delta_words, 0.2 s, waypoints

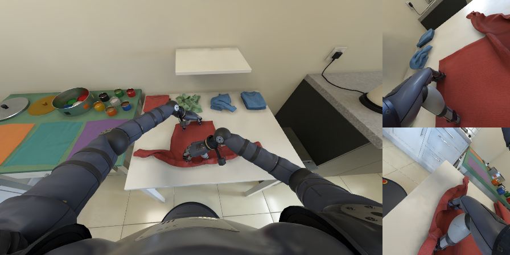R 28 646 273, 0 100 0, -100 0 -6, 96, tips 15 -12 123, 21 102 125, 3 106 125, -13 107 122, -28 104 102. L 5 648 496, 1 100 0, -92 1 -40, 96, tips 15 12 123, 21 -105 125, 4 -106 125, -12 -107 122, -28 -104 103. Base. Camera 663, 0 80 60, 100 0 0

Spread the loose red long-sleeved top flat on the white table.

R right 1 near 16 tipaway 0t500500500i500503499m501500500r500500500l500500500 L left 1 down 2 tipaway 0t500500501i500499500m500501500r500500500l500499500 B500500500
